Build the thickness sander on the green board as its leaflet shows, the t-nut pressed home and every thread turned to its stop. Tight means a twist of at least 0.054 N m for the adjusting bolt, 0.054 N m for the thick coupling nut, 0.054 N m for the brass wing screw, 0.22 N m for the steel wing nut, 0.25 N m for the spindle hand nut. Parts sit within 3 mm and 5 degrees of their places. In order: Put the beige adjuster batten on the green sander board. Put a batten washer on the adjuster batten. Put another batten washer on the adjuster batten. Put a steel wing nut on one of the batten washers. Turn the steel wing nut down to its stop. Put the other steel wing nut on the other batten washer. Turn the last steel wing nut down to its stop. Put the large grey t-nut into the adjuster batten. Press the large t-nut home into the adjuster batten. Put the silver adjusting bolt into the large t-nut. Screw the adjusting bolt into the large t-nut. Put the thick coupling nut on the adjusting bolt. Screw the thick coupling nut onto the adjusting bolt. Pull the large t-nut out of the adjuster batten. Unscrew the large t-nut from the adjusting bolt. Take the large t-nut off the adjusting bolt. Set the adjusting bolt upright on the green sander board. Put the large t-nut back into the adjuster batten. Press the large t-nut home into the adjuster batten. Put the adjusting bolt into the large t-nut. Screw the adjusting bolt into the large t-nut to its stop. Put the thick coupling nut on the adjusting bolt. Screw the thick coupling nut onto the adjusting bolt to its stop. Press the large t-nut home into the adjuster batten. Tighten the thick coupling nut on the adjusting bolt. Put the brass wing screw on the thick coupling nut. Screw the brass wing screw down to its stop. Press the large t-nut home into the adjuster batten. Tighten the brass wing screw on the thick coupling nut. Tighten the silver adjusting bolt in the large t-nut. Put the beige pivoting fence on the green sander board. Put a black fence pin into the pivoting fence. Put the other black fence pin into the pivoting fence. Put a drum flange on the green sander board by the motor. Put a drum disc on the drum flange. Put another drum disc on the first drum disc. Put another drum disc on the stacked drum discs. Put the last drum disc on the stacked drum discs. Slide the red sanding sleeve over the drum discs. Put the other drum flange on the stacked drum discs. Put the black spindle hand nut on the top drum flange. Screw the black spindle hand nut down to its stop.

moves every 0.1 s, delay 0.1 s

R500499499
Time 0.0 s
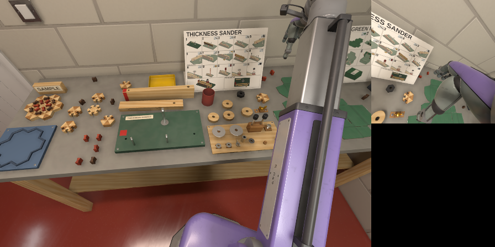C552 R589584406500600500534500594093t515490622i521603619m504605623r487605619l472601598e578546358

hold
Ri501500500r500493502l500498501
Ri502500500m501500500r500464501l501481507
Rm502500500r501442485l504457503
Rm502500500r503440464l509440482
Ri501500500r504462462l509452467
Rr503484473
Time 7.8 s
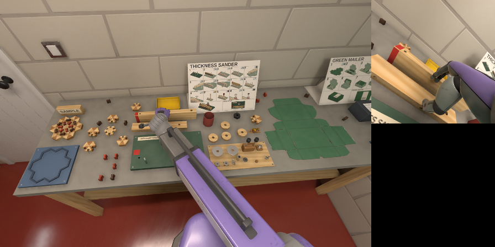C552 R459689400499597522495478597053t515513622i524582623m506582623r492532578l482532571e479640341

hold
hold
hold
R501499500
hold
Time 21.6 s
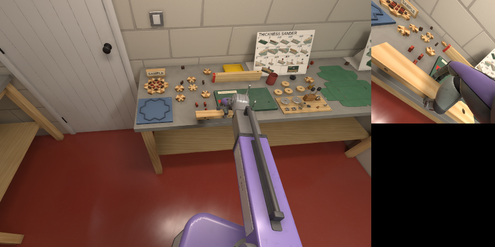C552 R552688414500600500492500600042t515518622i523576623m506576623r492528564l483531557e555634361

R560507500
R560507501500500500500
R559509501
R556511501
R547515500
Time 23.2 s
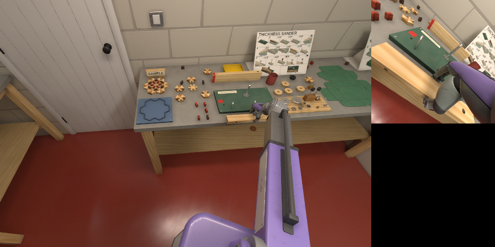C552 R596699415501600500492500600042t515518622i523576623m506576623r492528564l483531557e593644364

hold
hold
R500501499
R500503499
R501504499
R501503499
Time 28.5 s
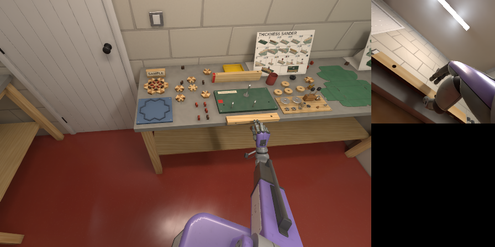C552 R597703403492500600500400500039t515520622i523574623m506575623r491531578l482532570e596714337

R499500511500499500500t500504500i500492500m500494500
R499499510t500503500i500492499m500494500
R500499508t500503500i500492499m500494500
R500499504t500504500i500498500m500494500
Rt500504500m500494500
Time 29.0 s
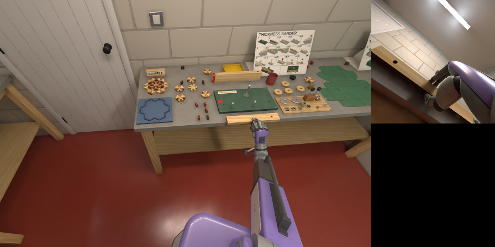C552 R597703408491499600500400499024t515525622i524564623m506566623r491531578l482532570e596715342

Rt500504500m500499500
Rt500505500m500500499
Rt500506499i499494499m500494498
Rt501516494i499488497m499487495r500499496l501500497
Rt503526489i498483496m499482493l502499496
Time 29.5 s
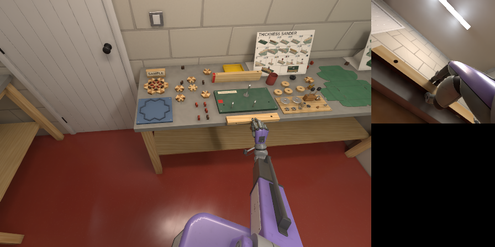C552 R597703408491499600500400499020t515529622i524564623m506565623r491531578l482532570e596715342

Rt503528487i497483495m499482492r500499496
Ri497483495r500499496l502499496
R501497499r500499496l501499496
R501490499r500499496l501499496
R500479501r500499496l501500496
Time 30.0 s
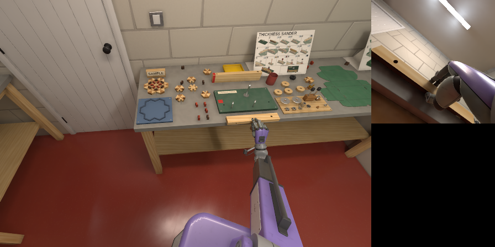C552 R597702408491500600500400500018t515529622i523562623m506563623r492530572l483530563e596714342

R499468504i498485496m500484493r500499496l501500497
R499461510497500499500r500499496
R499459517491500499500r500499496l500500498
R498464520483500498500
R498472517475500498500m497485493r500500496l500501499
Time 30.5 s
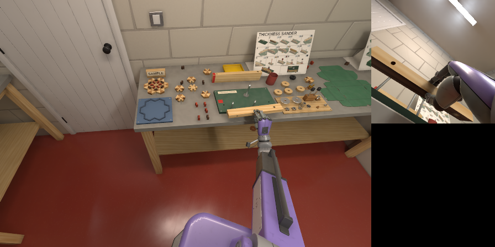C552 R596686414491508599499400508018t515528622i524561623m508562623r492528567l483530558e596699343

R498478513470500497500
R499481511468501497500
R499483511468501497500
R499484511467501497500t505529487i498487496m500486493r500501497l501500500
R499484511468500497500
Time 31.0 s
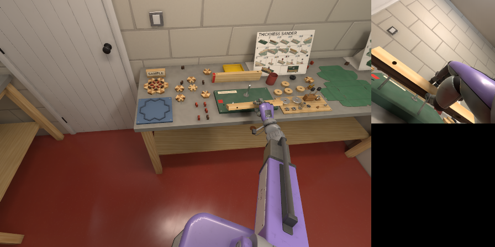C552 R595679421492557582495418557018t514528622i524561623m505562623r492528565l483531557e594667343

R500484511470501497500
R501485512472501497500
R500486513471501497500
R499487514470501497500
R500488514469501496500
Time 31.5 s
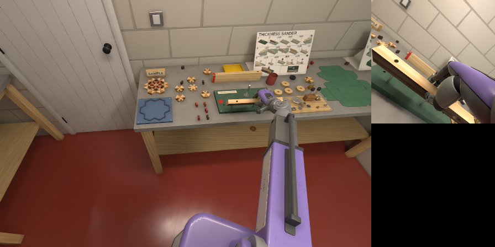C552 R595674426495591542492457590018t516529621i524562623m506562623r492529564l483531556e594639355

R500488516470501496500
R500487521475501497500
R499490523483501498500
R499502518491500499500t503528488i497484495
R499512509
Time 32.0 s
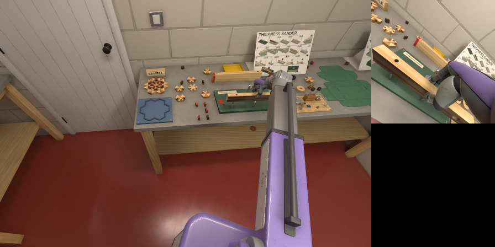C552 R595670435500600502492498600018t516529621i524563623m506562623r492529564l483531556e593620380

R500510502
R500503499
hold
hold
hold
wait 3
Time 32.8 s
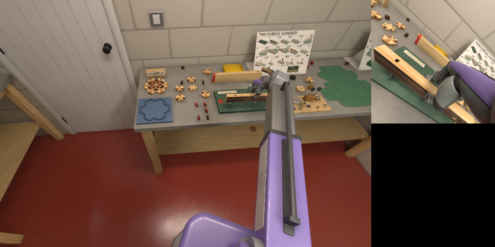C552 R594673436500600501492499600018t516529621i523563623m506562623r492529564l483531556e592623384

R500499500t502528488
R500499500499499500500
R500500500498498500500
R501499500
R501500500499498501500
R500499500499498501500
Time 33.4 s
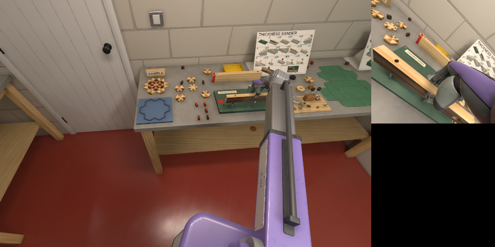C552 R594674437500600499490501599018t515529621i523563623m506562623r492529564l483531556e593623386

R500500500498498500500
R500499500
R500499500
hold
hold
hold
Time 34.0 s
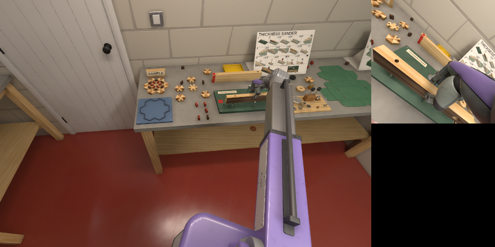C552 R594675437500600497488503599018t515529621i523563623m506562623r492529564l483531556e593623388

Rt501528488m500486494
hold
hold
R501499499500500501500
hold
R500499498
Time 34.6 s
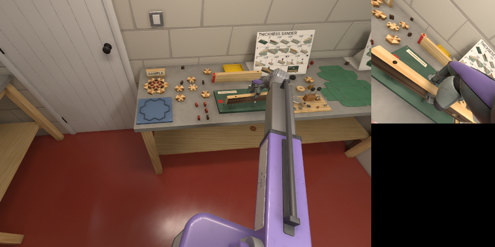C552 R594675437499600497488503599018t514529621i523562623m506563623r492529564l483531556e594623388

R500499498
R500502498
R501504499
R500506499t504528489i499485496m499484493
R500508499
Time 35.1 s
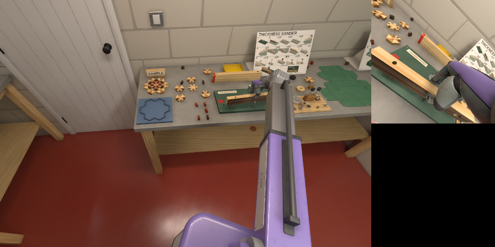C552 R594675437499600497488503599018t514529621i523562623m506563623r492529564l483531556e594624388

R500509499
hold
hold
hold
R501504498
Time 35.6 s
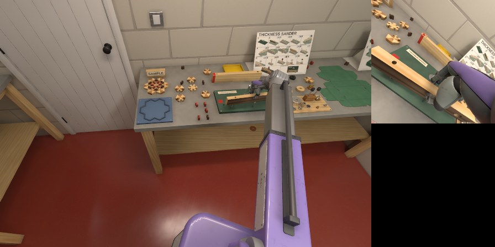C552 R594676438499600498488502599018t514529621i524561623m506562623r492529564l483531556e594624388

R501499498
R500495499
R500492499
Rt505529487m499485493
hold
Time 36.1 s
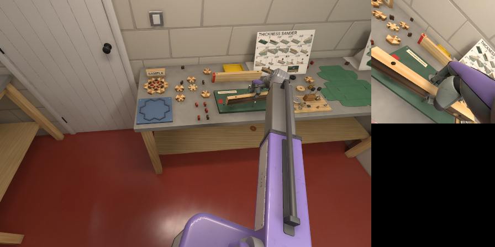C552 R594674437499600497488503599018t514528622i524561623m506562623r492529564l483531556e594623388

hold
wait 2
R501498499500501500500
hold
R500498499500501500500
R500498499500501500500
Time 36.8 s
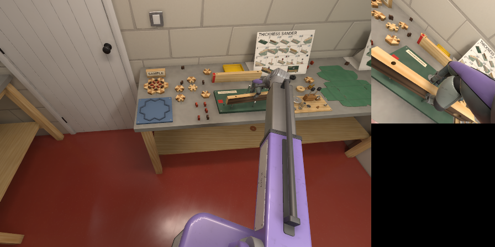C552 R594674437499600497488503599018t514528622i524561623m506562623r492529564l483531556e594622388

R500499499500502500500
R500499499501502500500
R500499499501503500500
hold
R501499499500503499500
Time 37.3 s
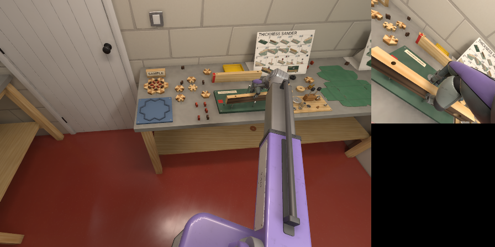C552 R594674437499600498492502600018t514528622i524561623m506562623r492529564l483531556e593622387

hold
R500499499501502500500
R500499499501502500500
R500499498500503500500
hold
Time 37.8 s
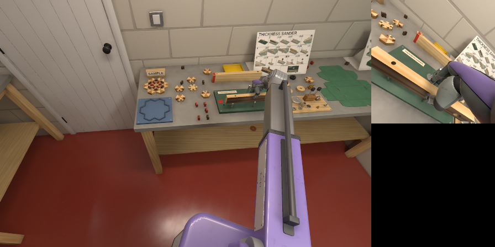C552 R594675437499600498496502600018t514528622i524561623m506562623r492529564l483531556e592623387

R500498499
R500498499501501500500
hold
hold
hold
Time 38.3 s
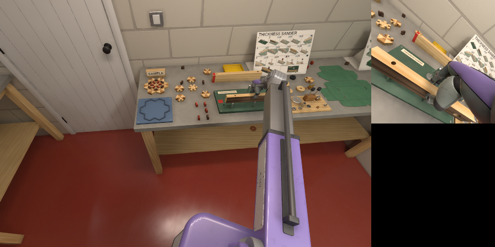C552 R594675437499600499498501600018t514528622i524561623m506562623r492529564l483531556e591623386

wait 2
R500499499500499500500
R500500500
hold
R500500499501499499500
R500502499
R500504499
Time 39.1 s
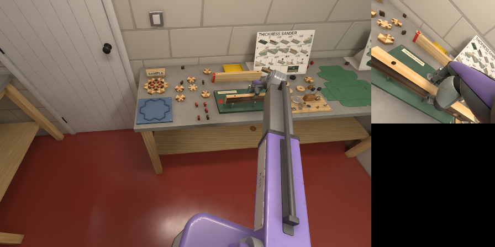C552 R594675438500600499497501600018t514528622i524561623m506562623r492529564l483531556e591624386

R501505499
R501506498
R501504498
R500502499
hold
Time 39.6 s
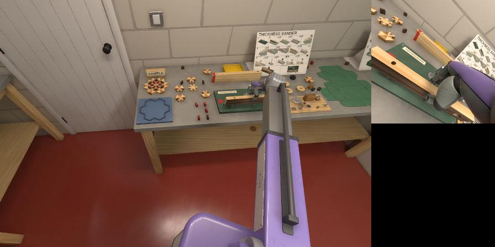C552 R594679437500600499497501600018t514528622i524561623m506562623r492529564l483531556e591626386

hold
hold
R501503499
R501509499
R500514498
R500515498
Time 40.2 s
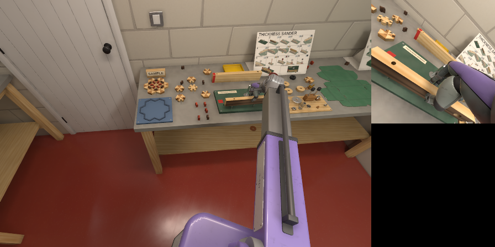C552 R594682438500600499497501600018t514528622i524561623m506562623r492529564l483531556e591628386

R500515499
R501515499
R500512499
R500509499
hold
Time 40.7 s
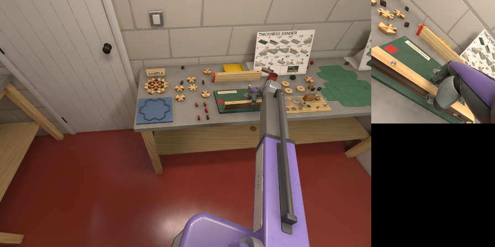C552 R594689437500600499497501600018t514528622i524561623m506562623r492529564l483531556e591635386

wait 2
R501500499t503523491i498490497m499488495r500500499
Rt501508498i499497499m500496498
Rt500499500i500501500m500501500r499500500l499500500
Rr499500500l499500500
Rt500499500m500501500r500500499l501500500
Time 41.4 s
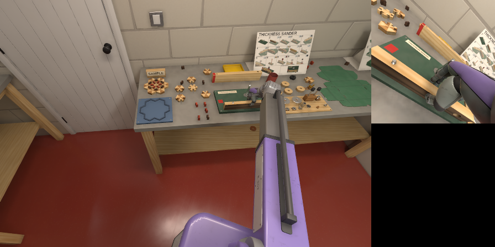C552 R594690438500600499497501600020t514527622i524562623m506563623r492529564l483531556e591637387

Ri500501500m500501500r501500500l501500500
Rt500498500i500503501m500503500
Rt501495500i500509501m500507500r500500503l500500502
Rt501493500i499510500m500509500r499500503l500500509
Rt501496500i499507500r499501509l500500507
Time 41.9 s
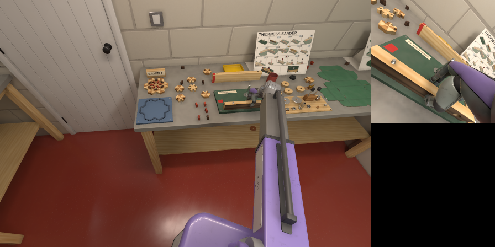C552 R594690438500600499497501600031t514523622i525569624m506569623r493529566l483531557e591637386

Rt501500500l499501509
Rr499501504l500501506
Rt500502500r499501503l500501505
Rr499501503
Rr500501503l500501502
Rl500501502
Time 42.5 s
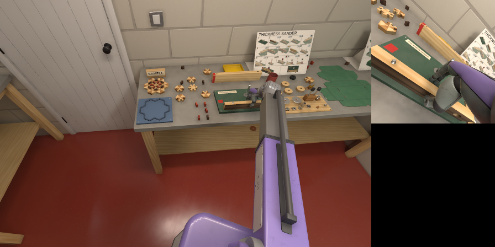C552 R594690438500600499497501600036t515522622i524573623m506574623r491531577l482531569e591637387

Rl500501502
hold
R500492498
R500479498
R500470499
R500469499
R500472499
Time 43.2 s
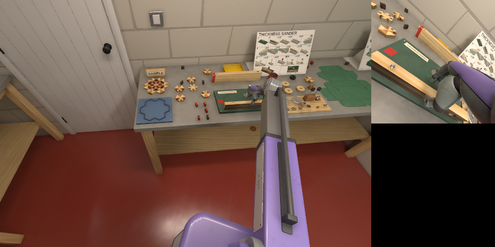C552 R594684437500600499497501600036t515522622i524573623m506574623r492531578l482532570e591631386

R500474499
R500481499
R500489499
hold
hold
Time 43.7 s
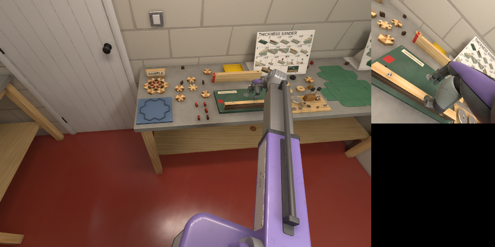C552 R594674438501600499497501600036t515522622i524573623m506574623r492531578l482532570e591622386

hold
Rt500499501i500501500m500499499
Rt500493502i499509500m499491496
Rt500482502i496520498m498481488
Rt500475500i495525496m499470475
Rt500476498i494521495m501475472
Ri495511497m501485482
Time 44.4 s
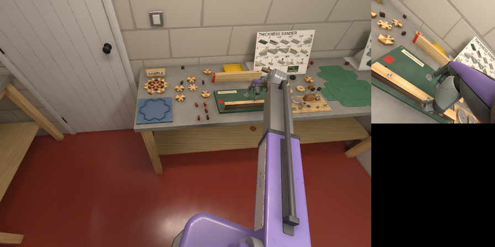C552 R594674438500600499497501600052t515506624i520592622m505553611r492531578l482532570e591622386

Rm501494492
Rm500496493
Rt500499500
Rm500499496 B501499500
B505494500
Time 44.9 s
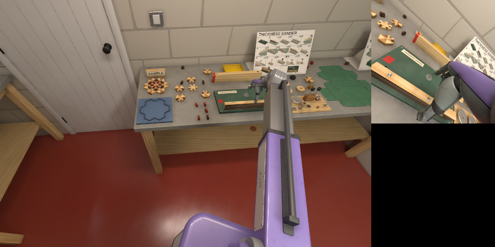C552 R594674438500600499497501600064t515491622i515603619m506536588r492531578l482532570e591622386

R501499499 B512488500
B519481500
B525474500
B530468500
B536463500
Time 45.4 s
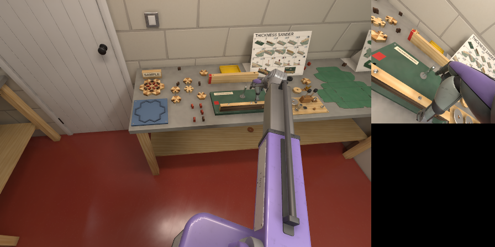C552 R594674438501600499497501600064t515490622i515603619m506536587r492531578l482532570e592622386

B540458500
B544454501
B547451501
B549449500
B550447500
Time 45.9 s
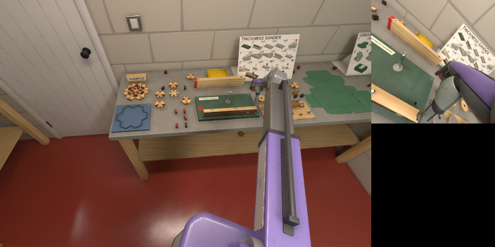C552 R594674438500600499497501600064t515490622i515603619m506536587r492531578l482532570e591622386

B551447500
B551447500
B550448500
B548450501
B545453501
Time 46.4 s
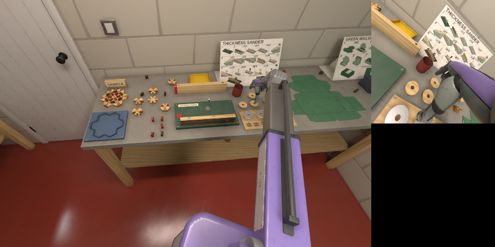C552 R594674438500600499497501600064t515490622i515603619m506536587r492531578l482532570e591622386

B540458500
B536462500
B531467500
B526473500
B520480500
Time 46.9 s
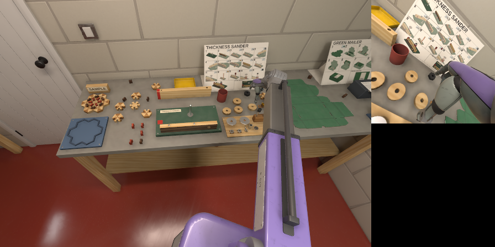C552 R594674437500600499497501600064t515490622i515603619m506536587r492531578l482532570e590622386

B513486500
R499499499500500500500 B506493500
hold
hold
hold
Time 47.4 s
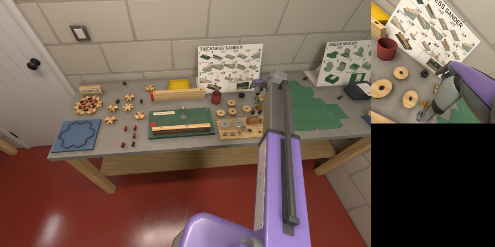C552 R594674437500600499496501600064t515490622i515603619m506536587r492531578l482532570e590622386

hold
hold
hold
R489501498500486500500t500503500i500498501
R476503494500472500500t500506500i500495502
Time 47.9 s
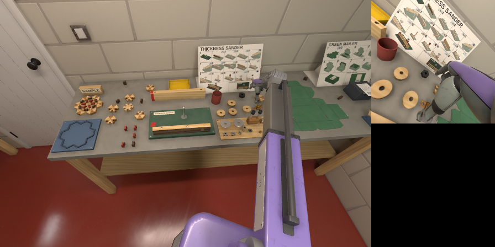C552 R594674438500600499496501600064t515490622i515603619m506536587r492531578l482532570e591622386

R464507483500462500500t500509500i500492502
R457509470500460501500t500510500i500491502
R455511461500461501500t501509498i500491499
R457511456500464501500t500511490i500491494
R461512452500466501500t500511487i500491489
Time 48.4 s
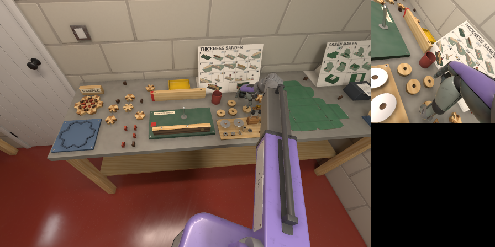C552 R575679426501600500437501578044t515504621i515590620m506536587r492531578l482532570e588626384

R464513450499467502500t500509488i501490486
R467513449499468502500t501508492i501490490
R470514447499468501500t501509495i501490495
R473516445499467501500t501505497i501497498
R477519447499468501500t501504498i501497499
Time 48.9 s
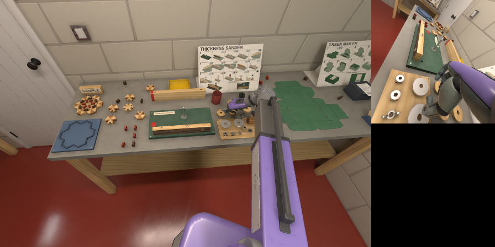C552 R558686401501600501406500533021t516520606i517575606m506536587r492531578l482532570e579632372

R483523457499474501500t501504499i501496500
R489525469499483500500t500502500i500496499m500499499r500500499l501500500
R494517483499491500500t500501500i500499500m501500500r499500500l501500501
R498507493i500499500m501500500
Rt500503499i500497499m500500498r500499498l501500499
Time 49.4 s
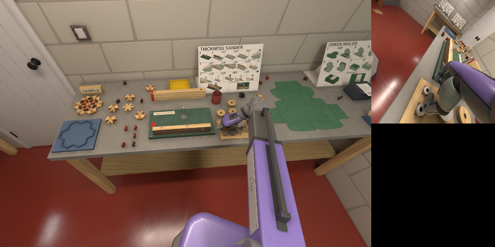C552 R551696386500600501400500501015t517523605i517572605m507536586r491531578l482532570e573641365

Rt500501499i500499500m499500500r500500499l500501500
hold
Rl500500501
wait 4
R501499499
hold
hold
R501499499
hold
hold
R501500499500514500500
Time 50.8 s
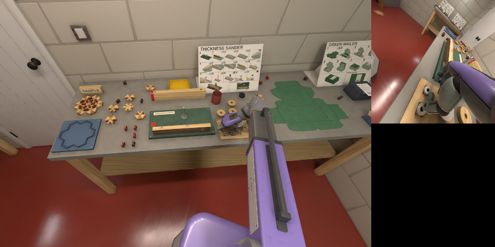C552 R551696386500600500400500501014t517524604i517570605m506536586r491532578l481532570e573641365

R501500499500530500500
R501500498500541500500
R500500499501546500500
R501501500501548500500
R501501500501549500500
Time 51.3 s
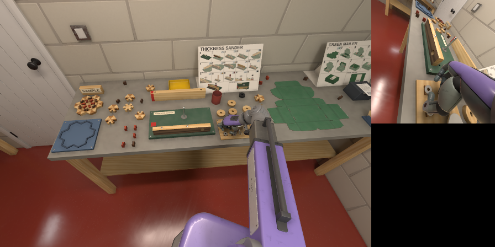C552 R551697386500600499417500555014t517524604i517570605m506536586r491532578l481532570e571641352

R501502499501549500500
R501502499501548499500
R501504499501542499500
R501505500502534499500
R500504500502520500500
